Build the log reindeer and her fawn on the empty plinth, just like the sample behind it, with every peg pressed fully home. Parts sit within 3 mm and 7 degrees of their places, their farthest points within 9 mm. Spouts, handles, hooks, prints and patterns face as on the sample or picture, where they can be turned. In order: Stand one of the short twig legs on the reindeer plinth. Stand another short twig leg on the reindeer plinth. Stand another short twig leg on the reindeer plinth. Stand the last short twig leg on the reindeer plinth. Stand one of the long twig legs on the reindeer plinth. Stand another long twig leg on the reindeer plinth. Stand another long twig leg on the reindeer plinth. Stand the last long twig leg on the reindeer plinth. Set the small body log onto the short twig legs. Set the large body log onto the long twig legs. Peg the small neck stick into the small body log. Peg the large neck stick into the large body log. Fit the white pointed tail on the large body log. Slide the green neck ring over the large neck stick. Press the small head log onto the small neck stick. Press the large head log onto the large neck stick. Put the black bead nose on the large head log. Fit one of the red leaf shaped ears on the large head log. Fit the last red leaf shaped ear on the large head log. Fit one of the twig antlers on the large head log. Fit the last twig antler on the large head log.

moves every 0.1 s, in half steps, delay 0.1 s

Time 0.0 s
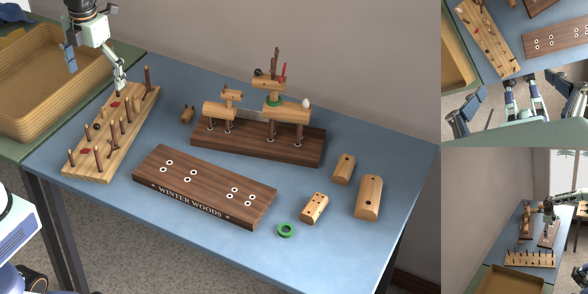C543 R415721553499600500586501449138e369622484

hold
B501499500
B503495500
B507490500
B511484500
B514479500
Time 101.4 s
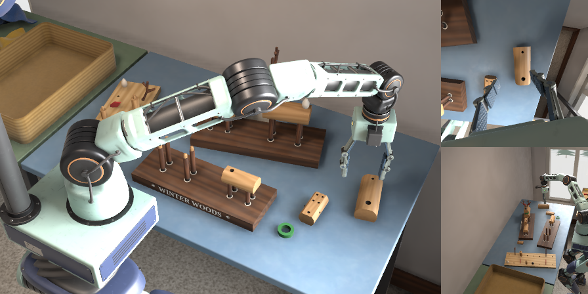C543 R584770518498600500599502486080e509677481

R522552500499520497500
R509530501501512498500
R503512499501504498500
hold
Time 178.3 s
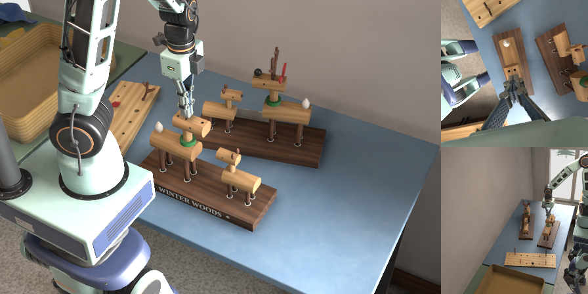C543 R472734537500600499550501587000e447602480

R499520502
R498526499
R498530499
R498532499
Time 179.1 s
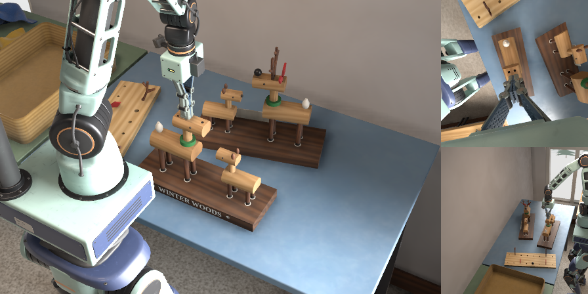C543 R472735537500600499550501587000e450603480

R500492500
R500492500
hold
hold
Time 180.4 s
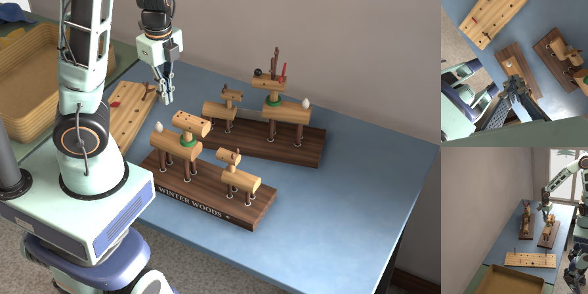C543 R456731548501600499570500571006e445602485

R421544561502538501500e540530575
R423546557502538501500
R421548556502536501500
R423550557502538501500
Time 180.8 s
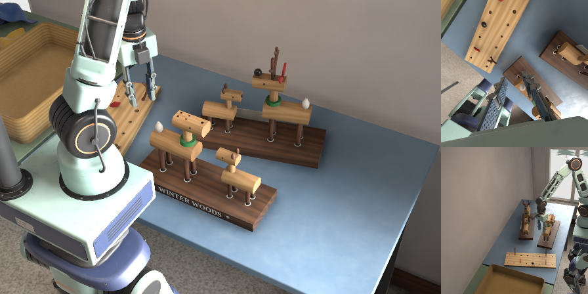C543 R439740561501600498587500549040e453608501

R427552555502538501500
R426554552502536501500
R426556552502536501500
R429558552502536501500
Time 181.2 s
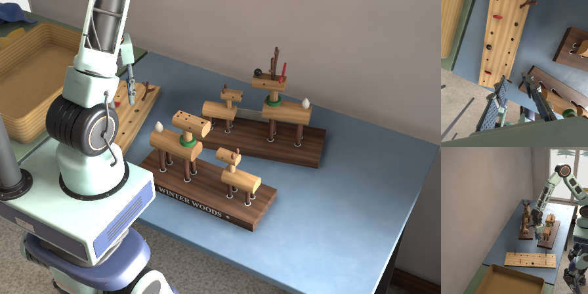C543 R423752573500600498597500523040e449617521

R433562549503536499500e457550575
R434566548503536499500
R439568547502536501500
R445570541502536501500
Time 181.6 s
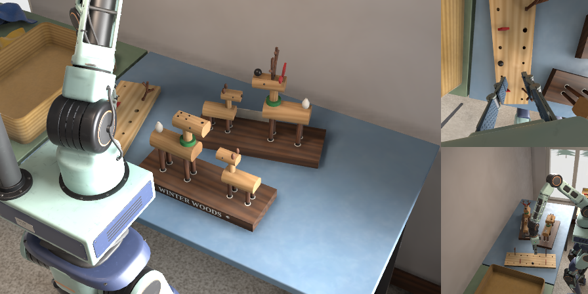C543 R408766583500600499600499496040e439628538

R463564528502530501500
R478550516502520501500
R491528506502510501500
hold
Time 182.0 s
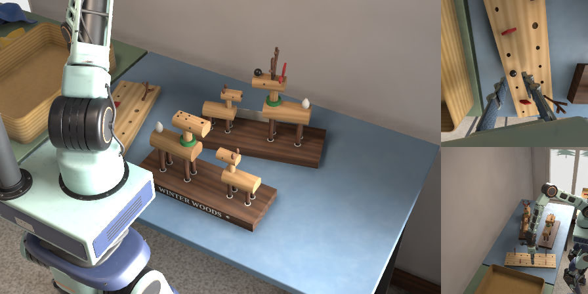C543 R399779590500600499597500475040e430639549

hold
hold
R500518500501500498500
R500536500
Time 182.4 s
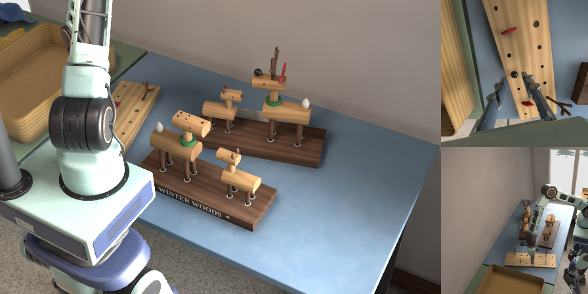C543 R399780590500600499596500473040e429640549

R500538500
R500528500
R500516500
hold
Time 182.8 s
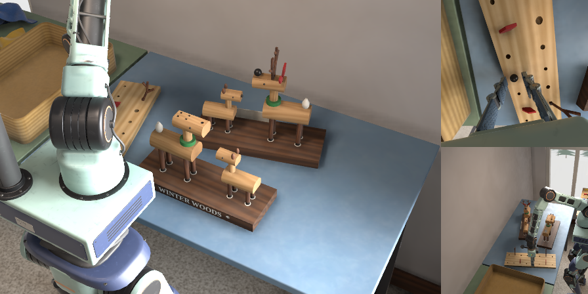C543 R399787590501600499596499473040e427644552

hold
R500500500500500500460
hold
hold
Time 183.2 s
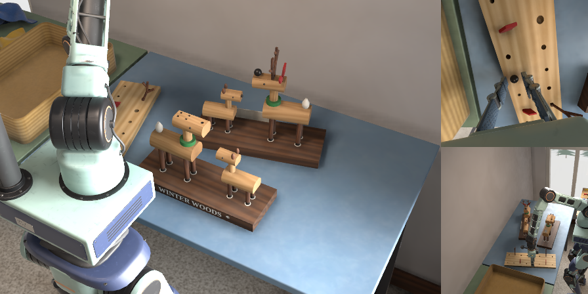C543 R399788590501600500596499473034e427645552

hold
hold
hold
hold
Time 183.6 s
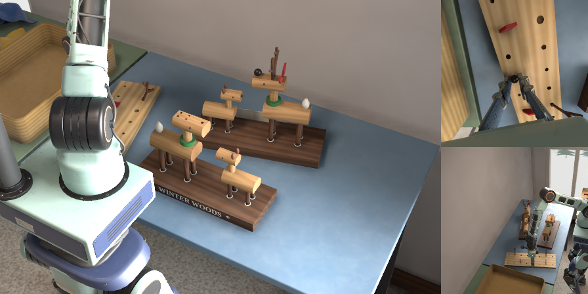C543 R399788590501600500596499473020e427645552

hold
R500478500
R503454499
R515434491500502500500
R528424478500504500500
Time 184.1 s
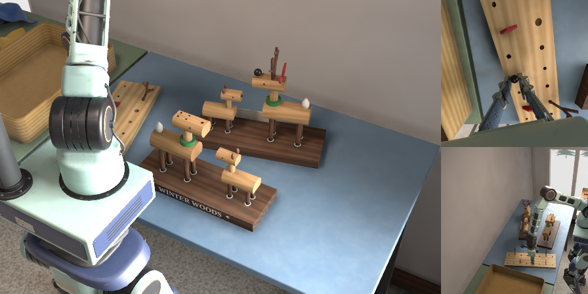C543 R399783590501600500596499473020e428641550

R544422469499504502500
R555426459497506501500e548440440
R561432456497506501500e547442435
R564434453498506499500e538444429
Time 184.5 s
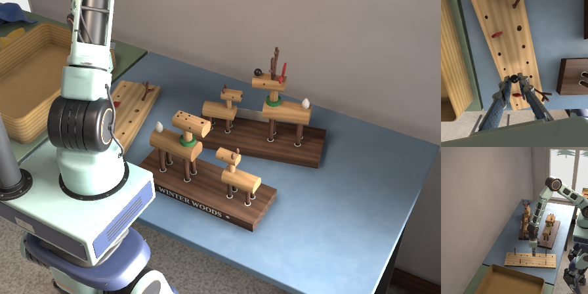C543 R408767584500600500595500470020e435627538

R566436452498506499500
R566440452498506499500
R570440450499506502500
R568444449499506502500
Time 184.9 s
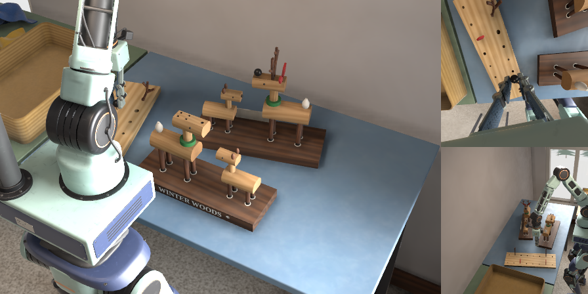C543 R422753574500600500594500466020e443615522

R570446450498508499500
R571446448497508498500
R572448447498506499500
R575450446498506499500
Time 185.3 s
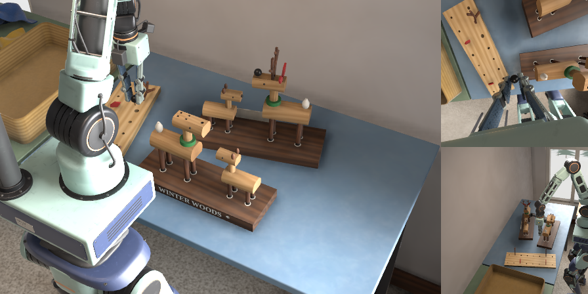C543 R437741562500600500592500461020e444607503

R576452444498506499500
R574454443498506499500
R577456443498506499500
R577460443498506499500
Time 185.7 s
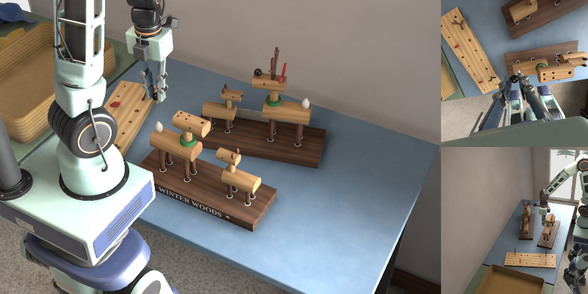C543 R453730551499600500590501457020e436601488

R580468442497506501500
R580476442497506501500
R576488444498506499500
R564506453
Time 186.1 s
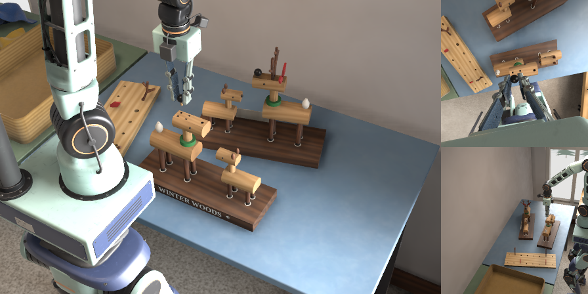C543 R471722538498600500588502452020e431600481

R542524468497502498500
R522534484498502499500
R509524494
hold
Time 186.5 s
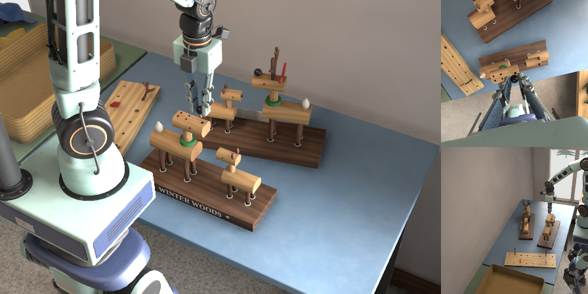C543 R481726531499600499587501450020e436601482

hold
hold
R499504502500502500500
R499510502
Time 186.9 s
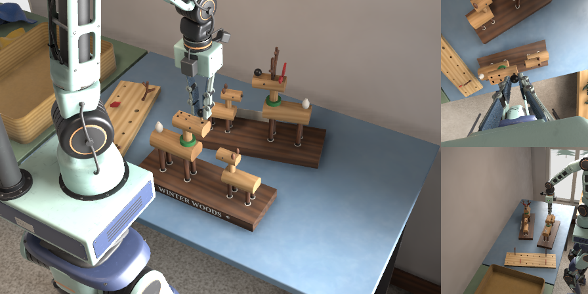C543 R481727531499600499587500450020e436601482

R502512501
R502512501
R500512500
R498510499
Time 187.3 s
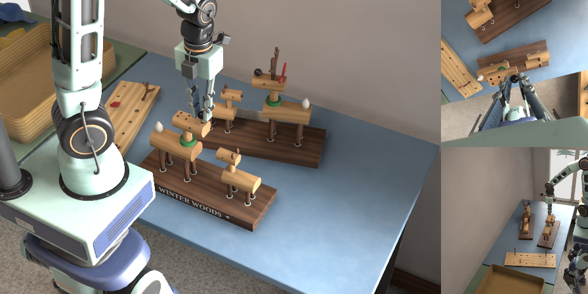C543 R481730531499600499586500449020e438601483

hold
hold
R499510502
R499518502
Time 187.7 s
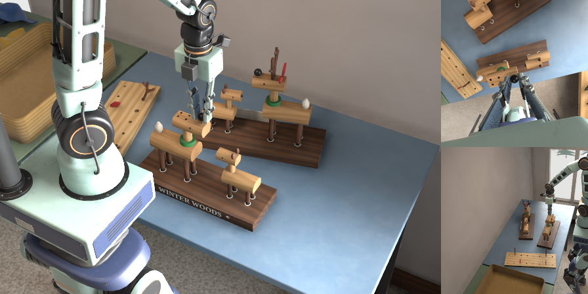C543 R481731531500600499586500449020e439601483

R497522501
R496520500
R494518501
R496518502
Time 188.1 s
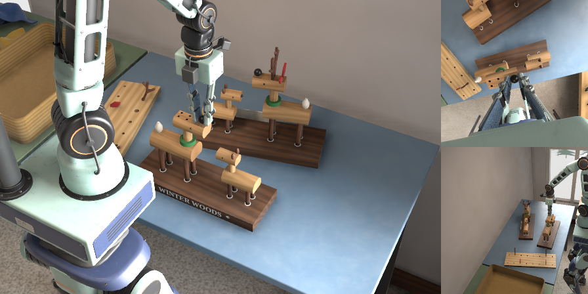C543 R481733531500600499586500449020e440602484

R496516502
R494514501
hold
hold
R494506501
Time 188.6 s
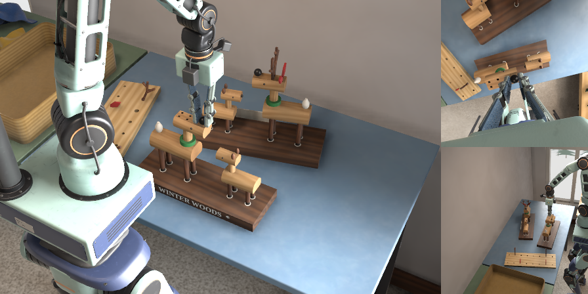C543 R482734531500600500586500449020e441602485

R494500501499500502520
hold
hold
hold
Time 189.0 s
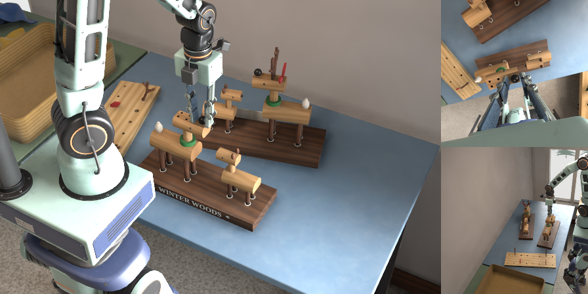C543 R481734531500600499586500449036e441602484

hold
hold
R500476500
R498456503
R485454516500508500500
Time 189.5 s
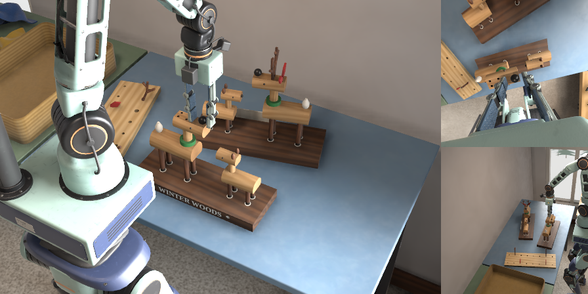C543 R481732531499600499586500449040e440601484

R471470534500516500483
R453488558502524501500
R439508573502528501500
R432522580502530501500
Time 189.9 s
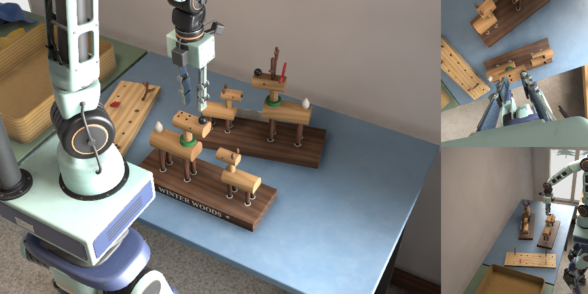C543 R475725538500600500580500440027e434601483

R434530581502530501500
R435534579503532502500e544516550
R432538580503532502500
R432540580503532502500
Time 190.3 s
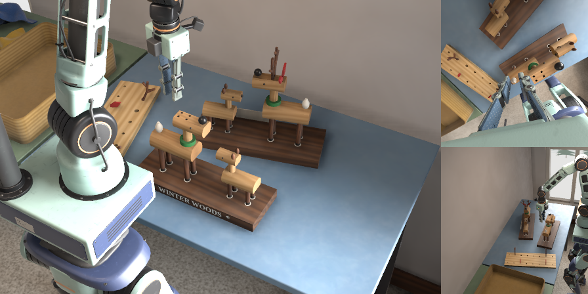C543 R460731555499600500565500424023e442603492

R433542578503532502500
R437544576503532502500
R437546576502532504500
R437548576502532504500
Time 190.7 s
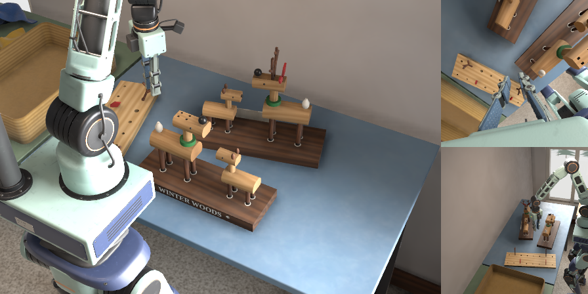C543 R446740572499600501545502411023e447609508

R438548574502530501500
R437550572502530501500
R436552573503532502500
R439554573503532502500e472552570
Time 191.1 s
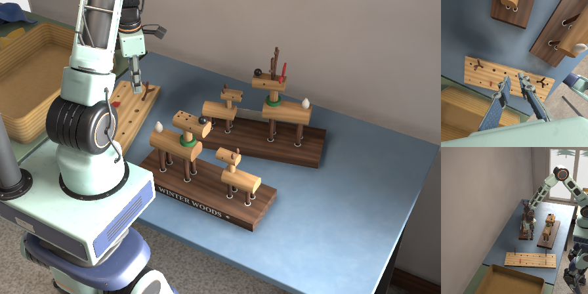C543 R432750588497600501523502403023e444618526

R443554570503532502500e470556566
R443558570502532501500e463560564
R444562569502530501500
R447566564503530502500
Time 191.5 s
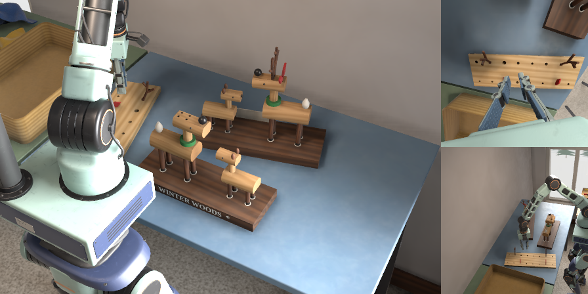C543 R418763604497600502499502400023e436631542

R452568557503530502500
R466562542503524502500
R482550524502518501500
R495526511502510501500
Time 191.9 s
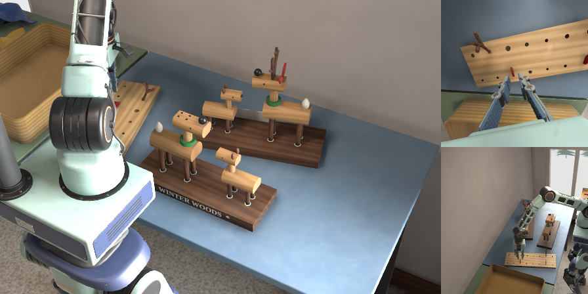C543 R408777615496600504479503402023e427646553

hold
hold
R501500498
R501504498
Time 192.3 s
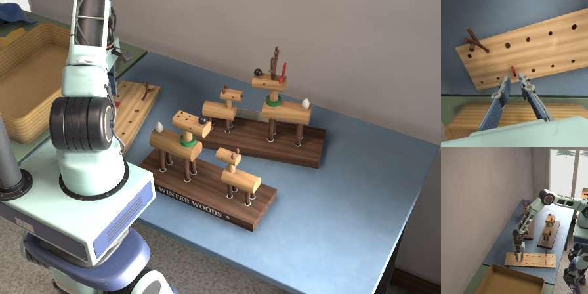C543 R407780617496600504474503403023e426649554

R500518500
R502534501
R502538501
R501530498
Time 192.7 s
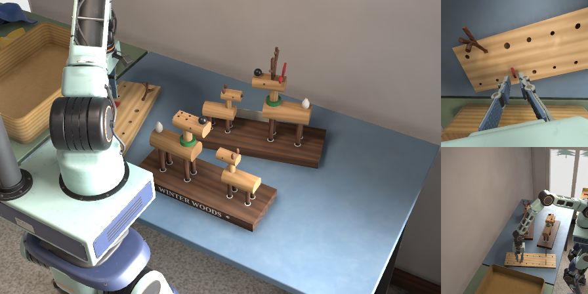C543 R407784617496600504474503403023e426651556

R498516499
hold
hold
R502500501500502500477
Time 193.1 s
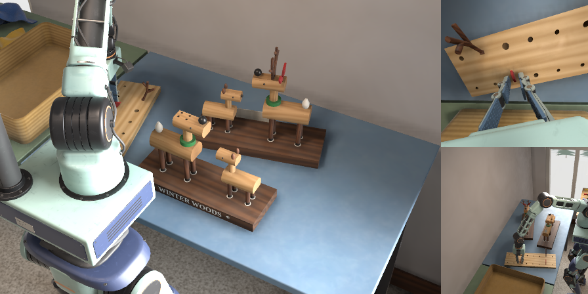C543 R407788617496600504474503403023e425654557

hold
R500500500
hold
hold
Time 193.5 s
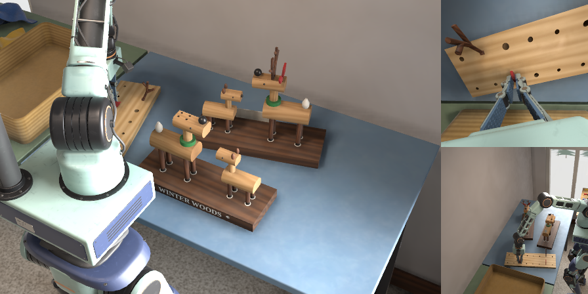C543 R407788617496600504473503404006e425654557

hold
hold
hold
R500478500
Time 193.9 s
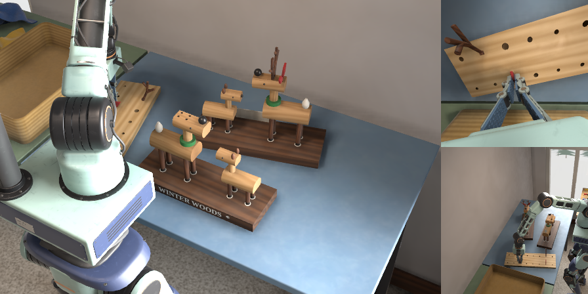C543 R407788617496600504474503404005e425654557

R503454499503498499500
R510434488501488498500
R523428472498476499500e533440467
R535426456498468499500e546434458
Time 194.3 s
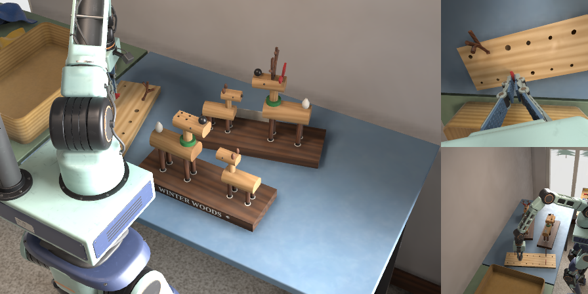C543 R409778615497600505480504402005e426647554

R546430444498466499500
R550436437498466499500
R551440435498466499500
R552442434497466498500
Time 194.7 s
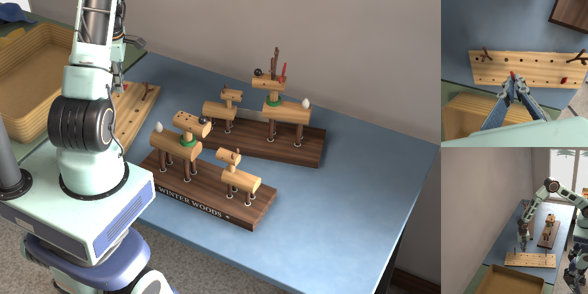C543 R419763603496600505505505400005e436632543

R553444432497466498500
R556448431497468498500
R556450431498468499500
R557450430498466499500
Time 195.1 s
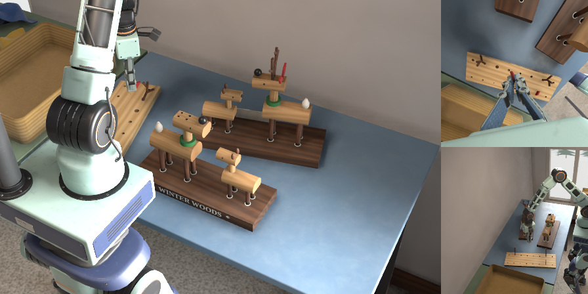C543 R431751588497600503529504405005e444620528

R557452430498466499500
R557454430497466498500
R558454428497466498500
R558456428497468501500
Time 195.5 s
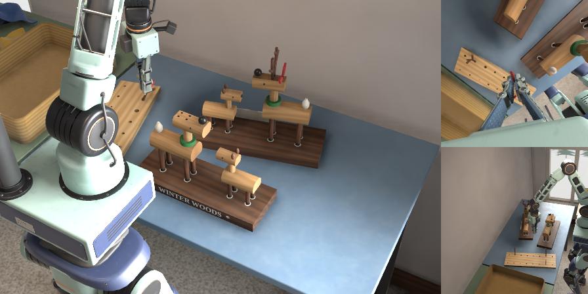C543 R443740572497600502553503415005e447610511

R558458428497468501500
R561460427498466499500
R562462426497466498500
R560466425497466498500
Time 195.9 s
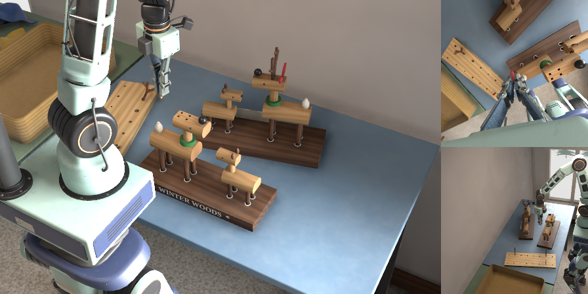C543 R457731557497600501572503431005e444604494

R555474429498468499500
R546490444498474499500
R533502459498480499500
R516506482
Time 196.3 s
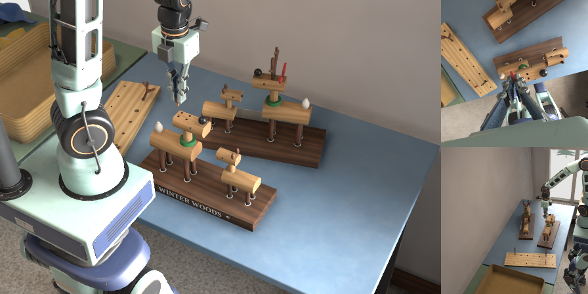C543 R467727543497600500585503448005e437601485

hold
hold
R500500500
hold
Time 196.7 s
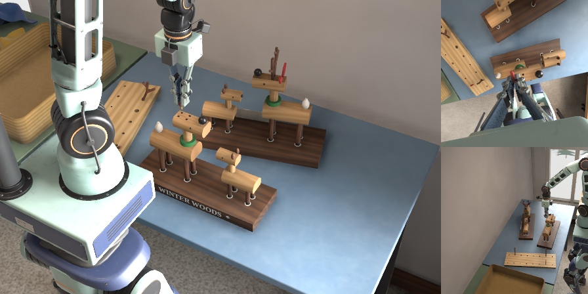C543 R469728542498600500587502450005e437601484

R500506500499500502500
R500512500
R502514501
R500512500
R500512500
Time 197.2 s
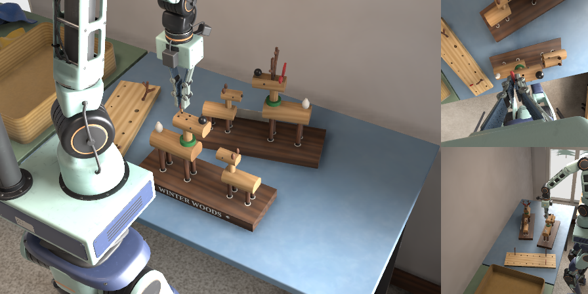C543 R469730542497600499587502450005e439601485

R500510500
hold
hold
R500510500
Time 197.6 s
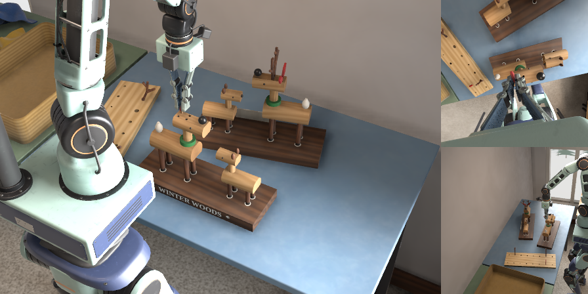C543 R469731542497600499587502450005e440602486

R500516500
R500518500
R498516499
R499516497
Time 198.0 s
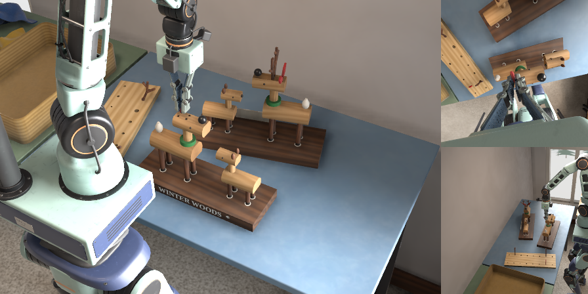C543 R469733542497600499587502450005e442602487

R499514497
hold
R501514498500498500500
hold
hold
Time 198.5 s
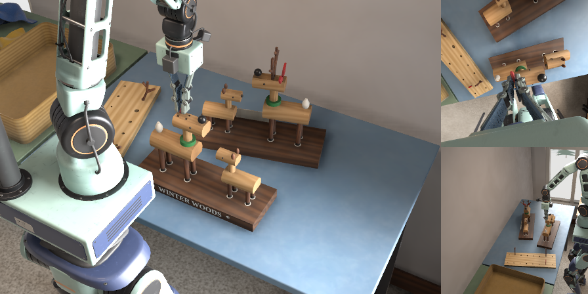C543 R468734542497600499587502451005e443602487

R499506497
R499500497498500499517
hold
R500500500500500500500
